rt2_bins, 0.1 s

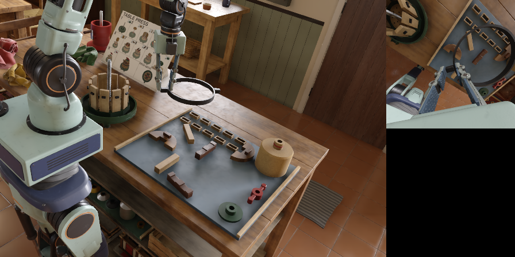R 436 -17 275, -1 -2 -100, 79 -61 1, 29. Base. Camera -375 -702 830, 69 45 -56, 63 -77 15

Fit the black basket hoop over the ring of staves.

0 131 150 136 127 128 116 255 128 128 128
